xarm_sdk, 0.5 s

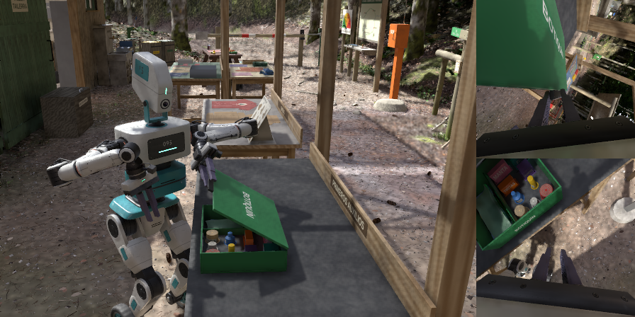R 471 -307 167, 17 20 -97, 8 -98 -19, 24. L 542 -84 263, 80 -46 -38, 55 31 78, 27. Base. Camera 1734 -1109 903, -67 66 -33, 70 71 1
right.set_servo_cartesian([471.5, -307.2, 167.1, -169.1, -10.2, 2.9])
right.set_gripper_position(160)
left.set_servo_cartesian([541.9, -83.9, 262.7, 116.2, 30.1, 73.8])
left.set_gripper_position(176)
base.move(0.0, 0.0, 0.0)

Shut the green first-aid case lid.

right.set_servo_cartesian([471.5, -307.2, 167.0, -169.1, -10.2, 2.9])
left.set_servo_cartesian([520.0, -106.3, 204.4, 115.9, 19.6, 71.2])
left.set_gripper_position(175)
base.move(-0.1, 0.0, 0.0)
